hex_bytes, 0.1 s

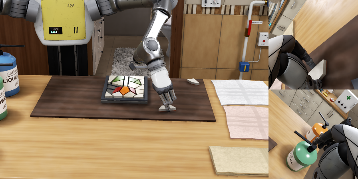R -525 411 1431, 0 100 0, 13 0 -99, 104, tips 9 -10 133, 25 112 135, 7 113 135, -11 113 131. L 135 707 1336, 31 95 7, -21 0 98, 15, tips 15 -29 135, 16 -72 136, 7 -47 80, -11 -44 71. Base. Camera 733, 1 43 90, 100 -1 0

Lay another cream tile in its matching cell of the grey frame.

8008008008008008000008008008008008008008008008008008008007F18017D1800800800FFE8007E77F8800800800800800800800800800800800800
